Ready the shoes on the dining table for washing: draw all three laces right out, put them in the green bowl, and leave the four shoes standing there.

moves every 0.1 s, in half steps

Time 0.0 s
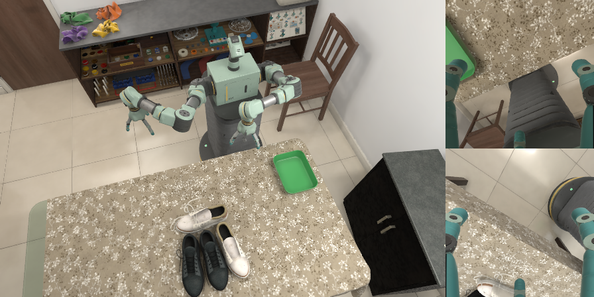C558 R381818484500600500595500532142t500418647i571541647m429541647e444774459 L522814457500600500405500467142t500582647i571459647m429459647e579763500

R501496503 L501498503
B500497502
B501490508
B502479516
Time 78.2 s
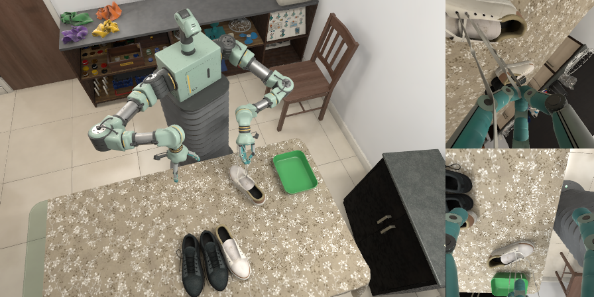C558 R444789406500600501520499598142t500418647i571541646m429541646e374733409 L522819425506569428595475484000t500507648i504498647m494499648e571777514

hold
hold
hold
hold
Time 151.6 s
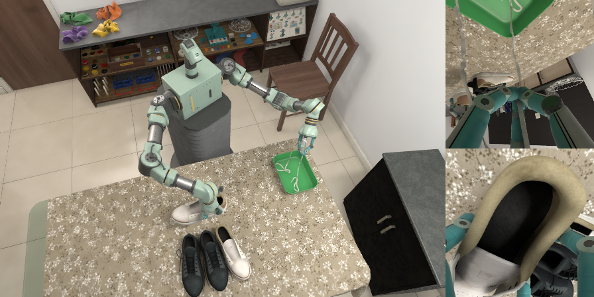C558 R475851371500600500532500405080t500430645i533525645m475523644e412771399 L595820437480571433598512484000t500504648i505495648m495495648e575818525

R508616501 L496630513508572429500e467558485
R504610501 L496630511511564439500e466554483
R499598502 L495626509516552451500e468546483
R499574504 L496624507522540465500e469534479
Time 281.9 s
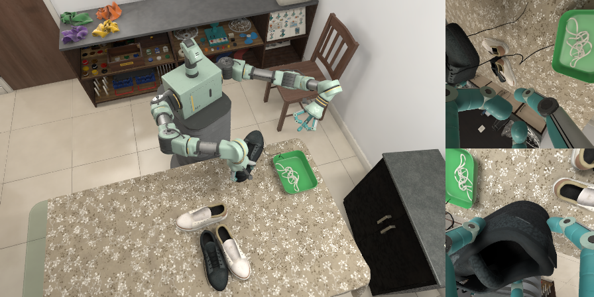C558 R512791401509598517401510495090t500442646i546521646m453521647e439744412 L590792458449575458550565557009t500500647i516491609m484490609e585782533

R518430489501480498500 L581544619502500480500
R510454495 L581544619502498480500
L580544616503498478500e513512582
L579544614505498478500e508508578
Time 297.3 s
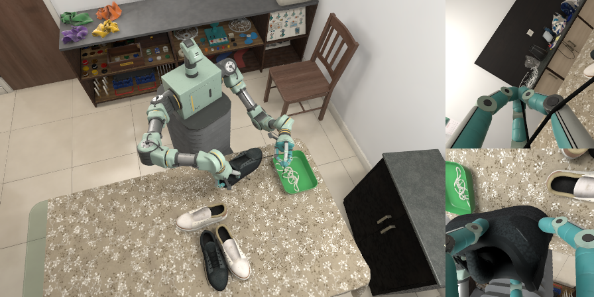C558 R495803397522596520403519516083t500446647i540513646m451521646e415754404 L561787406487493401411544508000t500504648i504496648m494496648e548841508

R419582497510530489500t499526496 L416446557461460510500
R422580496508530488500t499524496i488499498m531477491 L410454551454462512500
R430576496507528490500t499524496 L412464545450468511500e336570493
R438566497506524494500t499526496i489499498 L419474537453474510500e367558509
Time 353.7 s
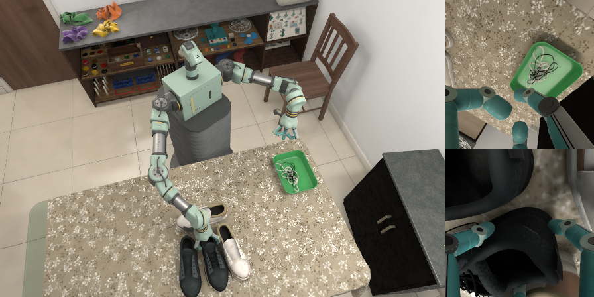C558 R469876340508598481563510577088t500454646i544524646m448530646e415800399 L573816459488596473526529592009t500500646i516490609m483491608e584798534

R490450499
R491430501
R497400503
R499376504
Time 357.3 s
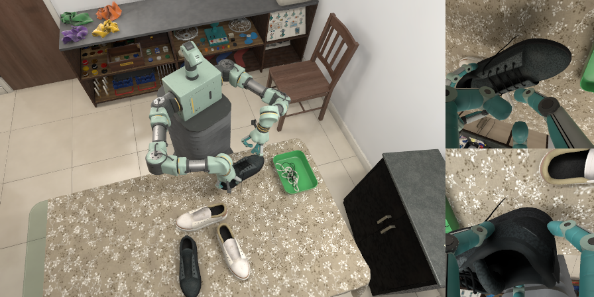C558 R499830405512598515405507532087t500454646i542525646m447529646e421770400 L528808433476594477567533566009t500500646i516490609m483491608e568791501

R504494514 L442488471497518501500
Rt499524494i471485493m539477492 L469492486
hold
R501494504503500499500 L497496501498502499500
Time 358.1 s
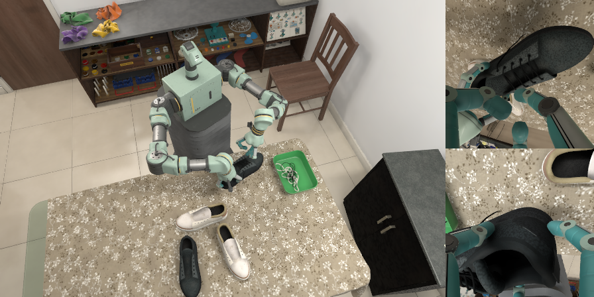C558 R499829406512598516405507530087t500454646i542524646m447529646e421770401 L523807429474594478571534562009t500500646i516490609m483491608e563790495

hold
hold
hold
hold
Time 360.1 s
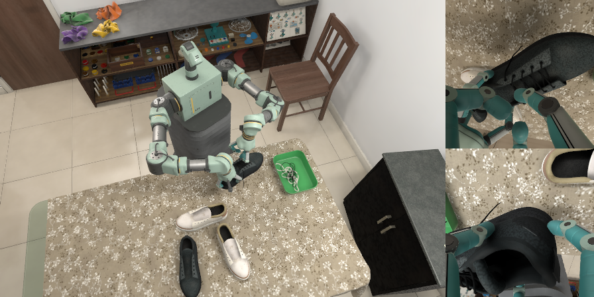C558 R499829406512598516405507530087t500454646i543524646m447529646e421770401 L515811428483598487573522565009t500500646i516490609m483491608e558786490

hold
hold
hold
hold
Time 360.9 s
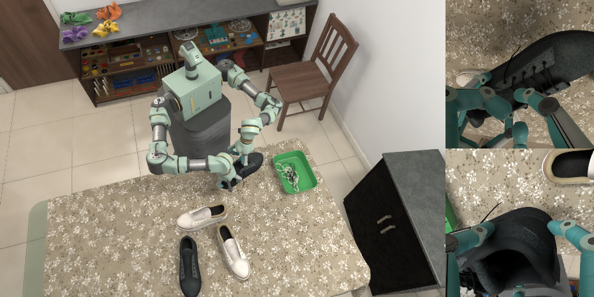C558 R499829406512598516405507530087t500454646i543524646m447529646e421770401 L514815426486598489574518565009t500500646i516490609m483491608e555787488

L500536487e476530482
Rt499524494i473487494 L497532495
L497524501
R501496504 L496520505
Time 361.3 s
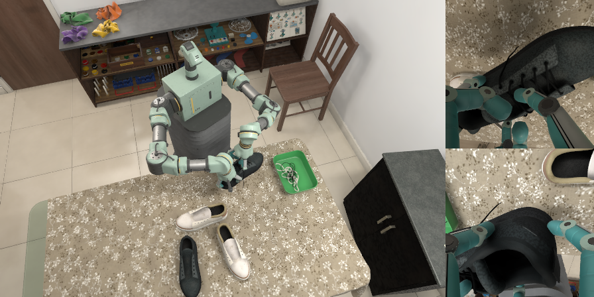C558 R499829406512598516405507530087t500454646i543524646m447529646e421769401 L514820425488599491575515564009t500500646i516490609m483491608e553790486

L493514502497500503500
L490506497494500506500
L487500494493500510500
L485498493490500511500
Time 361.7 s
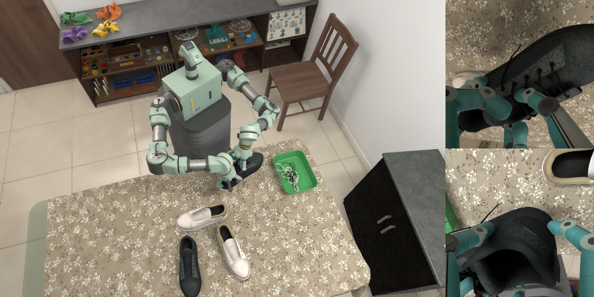C558 R499830406512598516405507530087t500454646i543524646m447529646e421770401 L513822424484598489575519564009t500500646i516490609m483491608e552794486

L485498493490500511500
L487496494490500511500
L491496495
hold
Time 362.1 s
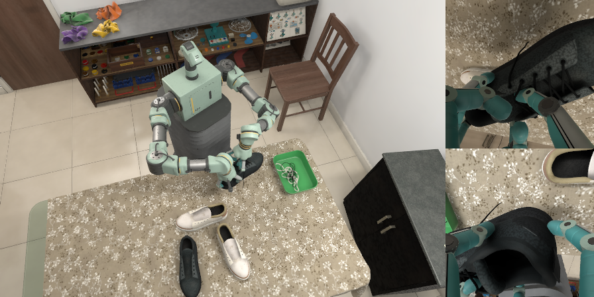C558 R499830406512598516405507530087t500454646i543524646m447529646e421770401 L511822422479597485573526563009t500500647i516490609m483491608e552797486

hold
hold
hold
Rt499524494i473488495m538475492 L499494504
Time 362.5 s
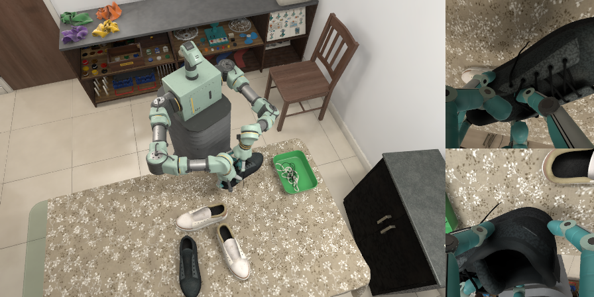C558 R499830406512598516405507530087t500454646i543524646m447529646e421770401 L510821422479596484573526563009t500500647i516490609m483491608e552798486

L499490504
L499486504
L501484504
Rt499524494m537476492
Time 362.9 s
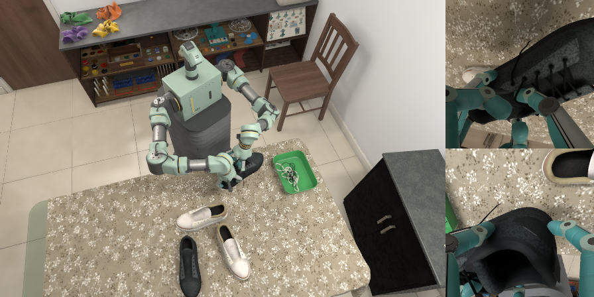C558 R499830406512598516405507530087t500454646i542525646m447529646e421770401 L510820422479596484573526563009t500500647i516490609m483491608e552797486

hold
hold
hold
hold
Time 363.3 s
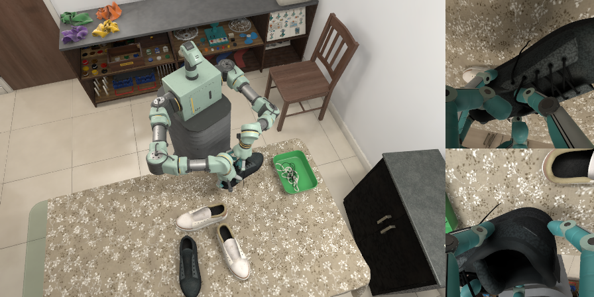C558 R499830406512598516405507530087t500454646i542525646m447529646e421770401 L510820422479596484573526563009t500500647i516490609m483491608e552796486

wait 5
L499498502491500508500
L499498502484500516500e503552509
L500498500480498523500
L500500500479498527500
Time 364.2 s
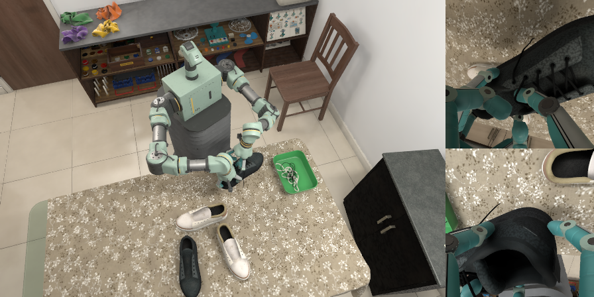C558 R499830406512598516405507530087t500454646i542525646m447529646e421770401 L510820422473594479572534561009t500500647i516490609m483491608e553801487

L501500498476498528500
L500500500476500528500
L500500500476500528500
L500500500476500530500
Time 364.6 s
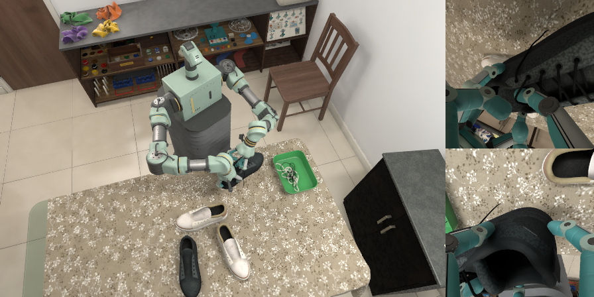C558 R499830406512598516405507530087t500454646i542525646m447529646e421770401 L510820421461586468565551556009t500500647i516490609m483491608e554812491

L500500500472500533500e478594522
L501500498469498538500
L501498498466498541500
L501498498464498541500
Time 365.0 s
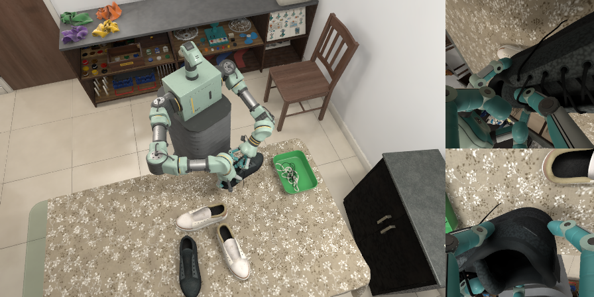C558 R499830406512598516405507530087t500454646i542525646m447529646e421770401 L509820419446572456554569548009t500500647i516490609m483491608e550826495

L503500499463498543500
L503498499463498543500e434598527
L502490501463498543500
L501480504463498543500
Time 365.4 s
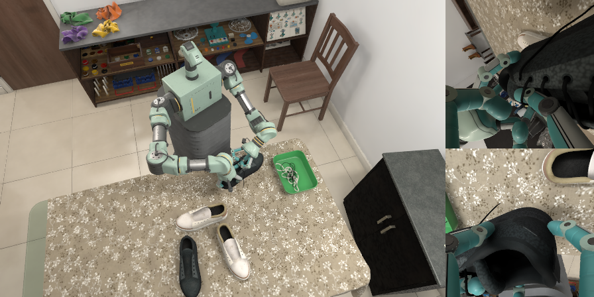C558 R499829406512598516405507530087t500454646i542525646m447529646e421770401 L509819418434552446539585535009t500500647i516490609m483491608e542841499

L500472506463498543500
L500468506464498541500
L496466507467500531500e438540503
L496468507472500520500e449526496
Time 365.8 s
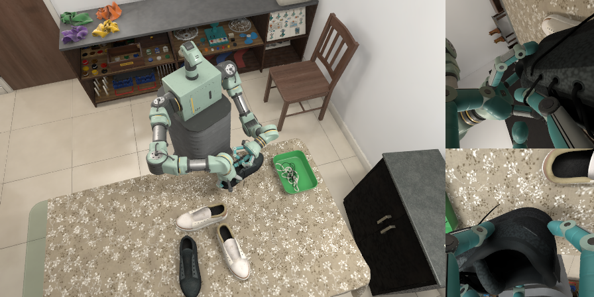C558 R499829406512598516405507530087t500454646i542525646m447529646e421770401 L509815419426526438519597518009t500500647i516490609m483491608e533850501

L491470508475500511500e458516493
L491472508477500507500
L491472508477500505500
L491472508477502505500
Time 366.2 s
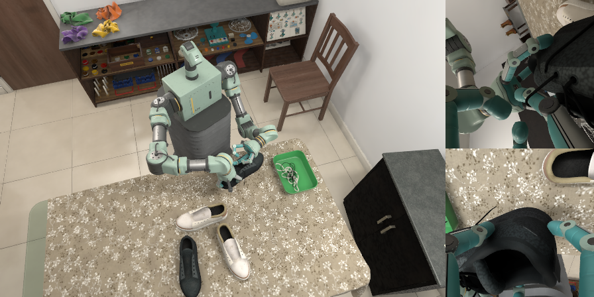C558 R499829406512598516405507530087t500454646i542525647m447529646e421770401 L507810419425511435512599504010t500501647i516490609m483491608e527853501

L491474508478502503500
L491474508478502503500
L491472508478500503500
L491472508480500504500t500498500e484504497
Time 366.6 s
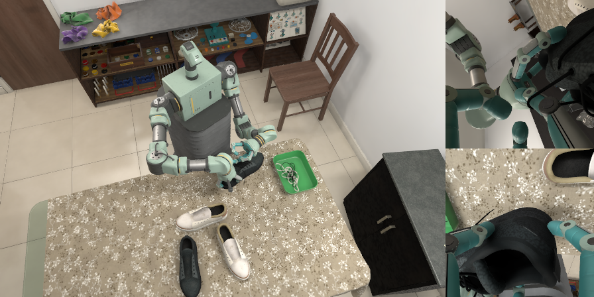C558 R499829406512598516405507530087t500454646i542525647m447529646e421770401 L506807420424503435510599493010t500501647i516490609m483491608e523854500

hold
L496486505491500501500t500498499
Rt499524494m536477492
hold
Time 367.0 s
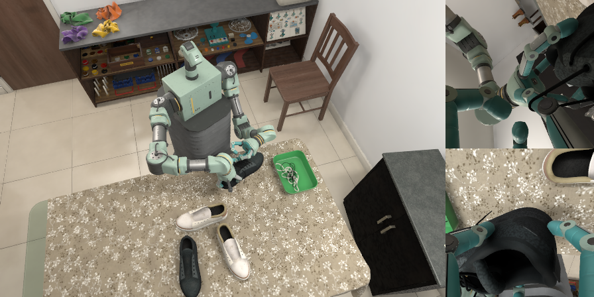C558 R499829406512598516405507530087t500454646i542525647m447529646e421770401 L505804420424497435509599486010t500499647i516490609m483491608e522854500

hold
Rt499524494m537476492
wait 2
L498492508
L494486513499500497500t500501500
L493482517
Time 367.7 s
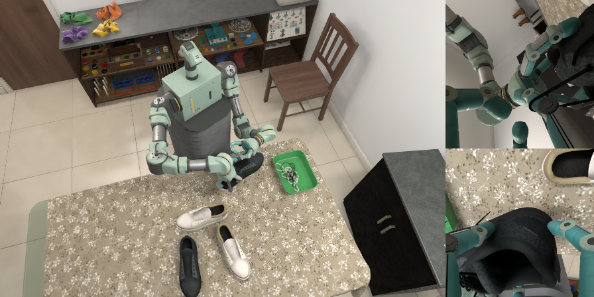C558 R499829406512598516405507530087t500454646i542525647m447529646e421770401 L505803420424497435509599486009t500500647i516490609m483491608e522854500

L492480518
L491480520499500497500t500499500
Rt499524494m536477492 L489478520499500496500
L489478520
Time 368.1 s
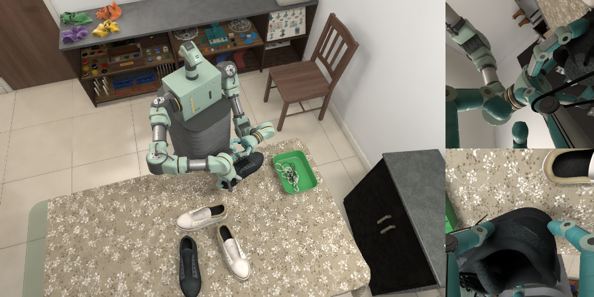C558 R499829406512598516405507530087t500454646i542525647m447529646e421770401 L504801423424498435510598485010t500501647i516490609m483491608e523854501

L492478518499500496500t500498499
L492478518
L492478518497500497500
L491478520497500497500t500498499
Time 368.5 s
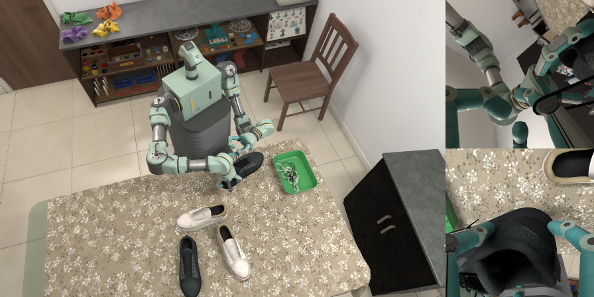C558 R499829406512598517405507529087t500454646i542525647m447529646e421770401 L502798425424499435512598485010t500501647i516490609m483491608e525854501

L489478520497500495500
L489478520t500498499
L489478520499498496500
L491478520
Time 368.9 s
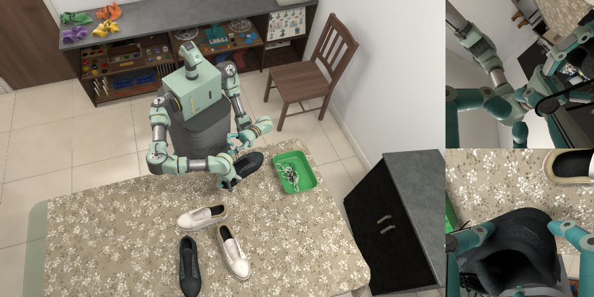C558 R499829406512598517405507529087t500454646i542525647m447529646e421770401 L501796427424500435514598484009t500500647i516490609m483491608e526853501

L491478520499498496500t500498499e506492496
L491478520
L491478520499500496500
L492480518
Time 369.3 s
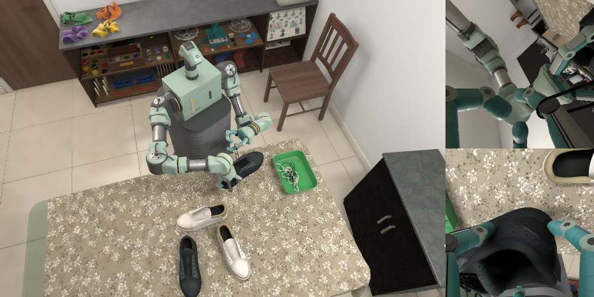C558 R499829406512598517405507529087t500454646i542525647m447529646e421770401 L499793430425501434516597483009t500500646i516490609m483491608e527852500

L492480518499500496500t500498500
L491480520
L491478520497500495500
L491478520
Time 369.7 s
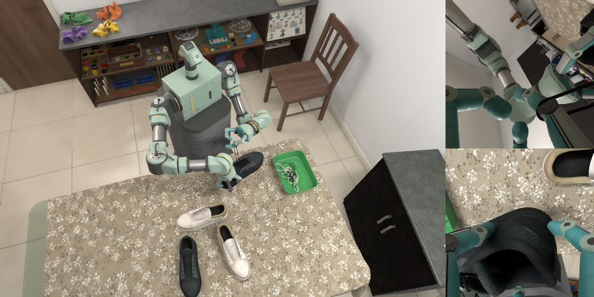C558 R499829406512598517405507529087t500454646i542525647m447529646e421770401 L498791432425502434518597483009t500500647i516490609m483491608e529851500

L491478520t500498499
Rt499524494i474487494m535477493 L491478520499500496500
L491478520
Rt499524494m536476492 L491478520499498496500
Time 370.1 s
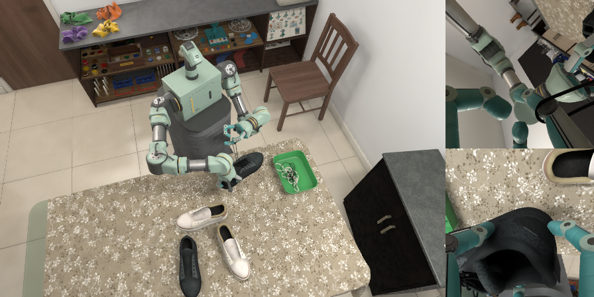C558 R499829406512598517405507529087t500454646i542525647m447529646e421770400 L497788434425503434519596482010t500499647i516490609m483491608e531850500

Rt499524494m538475491 L494482519500498494500t500501500
L508488528510496489500e549474503
Rt499524494m536476492 L524496537521494480500e590452514
L540500546532490473500t500501500e624428525
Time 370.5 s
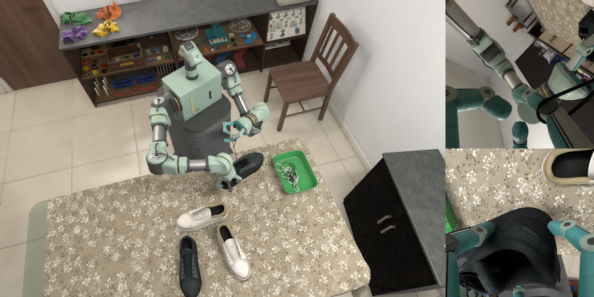C558 R499830406512598516405507530087t500454646i542525647m447529646e421770401 L497786437426509433525596486010t500499646i516490609m483491608e537846500

L549504551538488468500e641410537
L552506553540488467500e638394542
L552506553541488465500e631386549
L552506553541488465500e618378551
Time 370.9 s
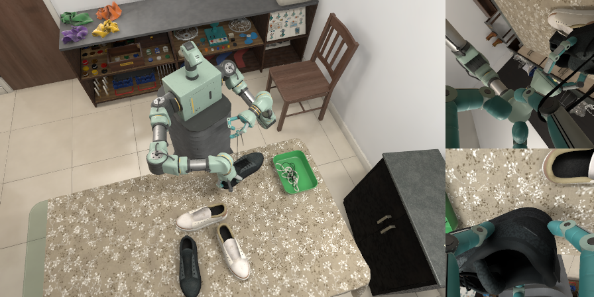C558 R499830406512598516405507530087t500454646i542525647m447529646e421770401 L504788444433531433539592503009t500500646i516490609m483491608e558832506

L552508555541488465500e606376555
L559512563543488465500e597378565
L568516577543490465500e588382579
L578522590543490464500e580390591
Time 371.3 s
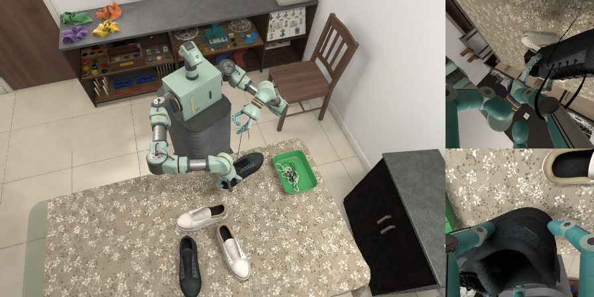C558 R499830406512598516405507530087t500454646i542525647m447529646e421770401 L512790452444556439554581525009t500500646i516490609m483491608e573814515

L583526600541492463500
L586528605541492463500
L586530605543492465500
L585530607543492465500e539414607
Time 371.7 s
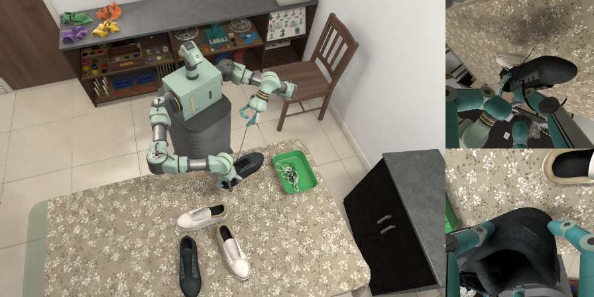C558 R499830406512598516405507530087t500454646i542525647m447529646e421770401 L527796469462579453567559545009t500500646i516490609m483491608e584799531

L583530600543494465500e529426593
L565530565537494470500e514442553
Re506502500 L541528517532496479500e503452509
L508524454e488466452
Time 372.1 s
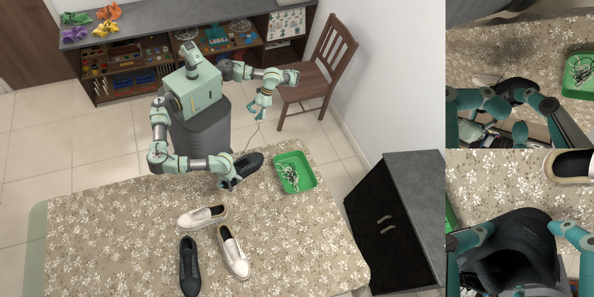C558 R499829407512598516405507530087t500454646i542525647m447529646e421770401 L538801481476592469573538557009t500500646i516490609m483491608e587788542

L482520406513500498500e477488408
L463518373508500502500e463502374
L454516357504500506500e453516361
L451516354504500506500e442520359
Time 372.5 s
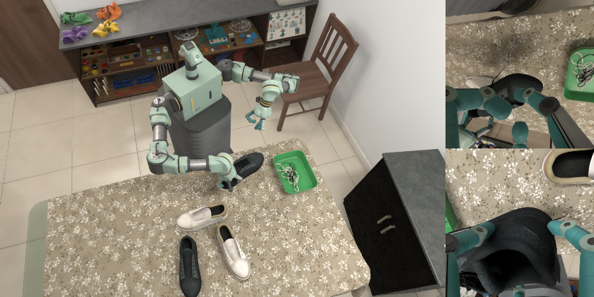C558 R499830406512598516405507530087t500454646i542525647m447529646e422770401 L535804465477594475573534560009t500500646i516490609m483491608e583787528

L449516353502500507500e435522363
L451516354502500507500e428526372
L452516356500500506500e422526378
L458512375500500506500e423524393
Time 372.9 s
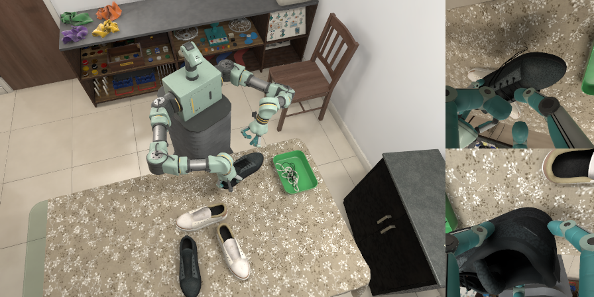C558 R499830406512598516405507530087t500454646i542525647m447529646e421770401 L528807443473594477572535560009t500500646i516490609m483491608e573789508

L467510401
L478506438499498504500
L487502468
hold
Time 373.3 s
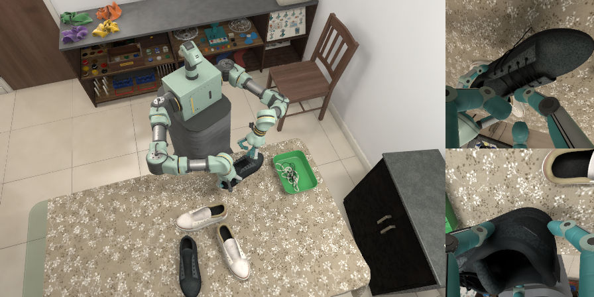C558 R499830406512598516405507530087t500454646i542525647m447529646e421769401 L524809430471593478571536561009t500500646i516490609m483491608e565791498

hold
hold
hold
hold
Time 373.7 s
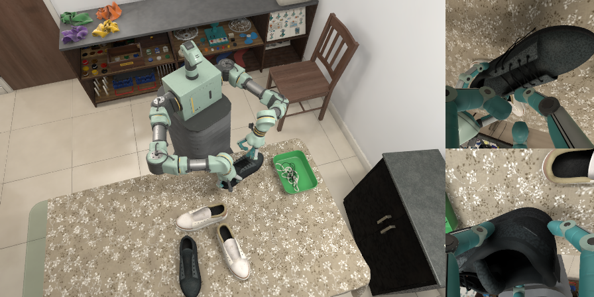C558 R499830406512598516405507530087t500454646i542525647m447529646e421769401 L524809429471593477570537561009t500500646i516490609m483491608e565791497

hold
hold
hold
hold
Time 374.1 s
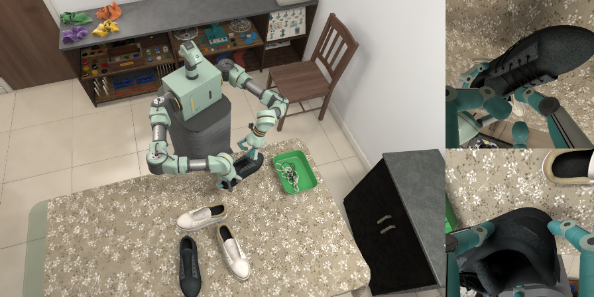C558 R499830406512598516405507530087t500454646i542525647m447529646e421769401 L524809429471593477570537561009t500500646i516490609m483491608e565791497

hold
hold
hold
hold
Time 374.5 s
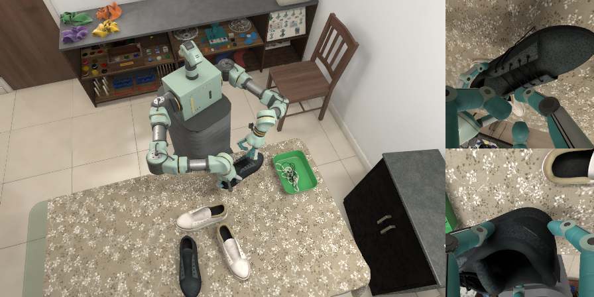C558 R499830406512598516405507530087t500454646i542525647m447529646e421769401 L524809429471593477570537561009t500500646i516490609m483491608e565791497

hold
hold
hold
hold
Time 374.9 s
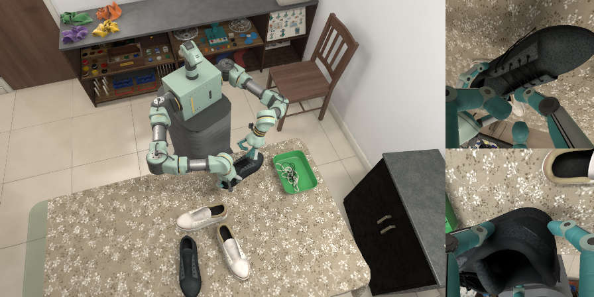C558 R499830406512598516405507530087t500454646i542525647m447529646e421769401 L524809429471593477570537561009t500500646i516490609m483491608e565791497

hold
hold
hold
hold
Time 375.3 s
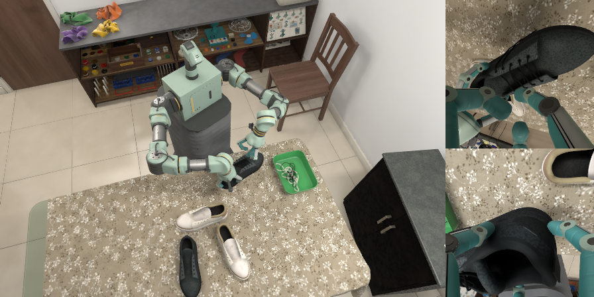C558 R499830406512598516405507530087t500454646i542525647m447529646e421769401 L524809429471593477570537561009t500500646i516490609m483491608e565791497

hold
hold
hold
hold
L483516488507502492500
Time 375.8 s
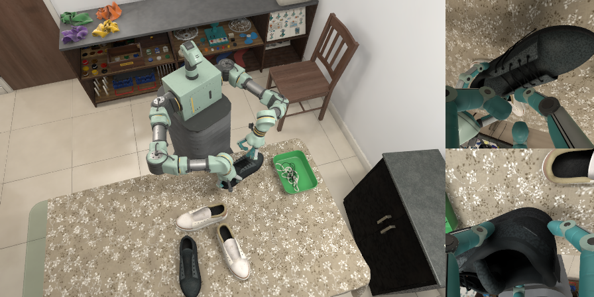C558 R499830406512598516405507530087t500454646i542525647m447529646e421769401 L524809429471593477570537561009t500500646i516490609m483491608e565791497

L464534474514502483500
L448550460523504476500
L445554457523502474500
L456550467518502478500
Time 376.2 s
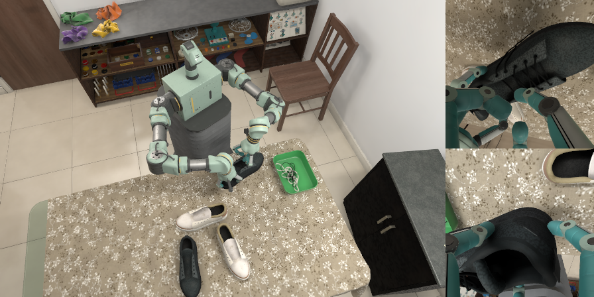C558 R499830406512598516405507530087t500454646i542525647m447529646e421769401 L518815424479597486574525563009t500500646i516490609m483491608e557788490

L473544481
L487538494
L494532500
L494522500497500503500
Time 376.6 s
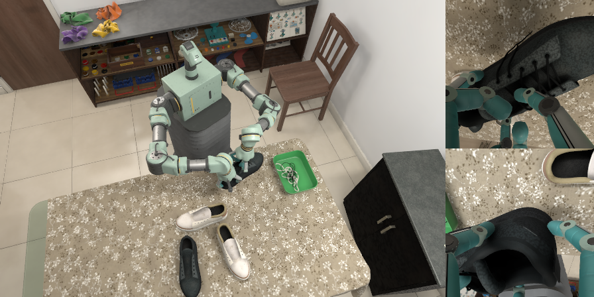C558 R499830406512598516405507530087t500454646i542525647m447529646e422769401 L515822422485598490575518563009t500500646i516490609m483491608e553790486

L490512497494500506500e493534496
L487502494491500510500e494538498
L487498494490500511500
L487498494490500511500
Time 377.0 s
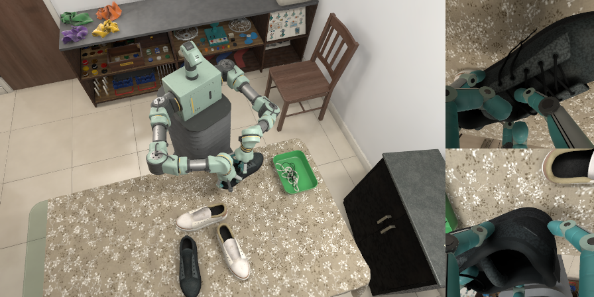C558 R499830406512598516405507530087t500454646i542525647m447529646e421770401 L513824420481597487575523563009t500500646i516490609m483491608e552795486

L487496494489500513500
L491496495486500517500
L493496496483498520500
L496496499480498523500
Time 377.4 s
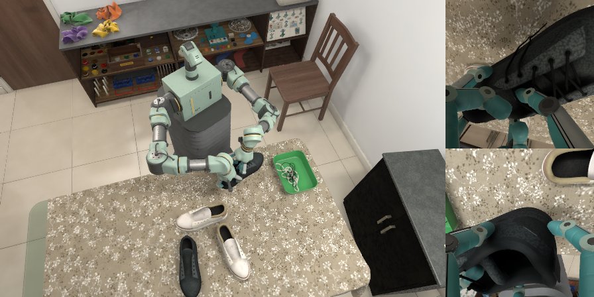C558 R499830406512598516405507530087t500454646i542525647m447529646e421770401 L511823419474595481573532561009t500500646i516490609m483491608e553800487

L497496501479498525500
L499496502479500527500
L497496501479500527500
L497496501477500526500
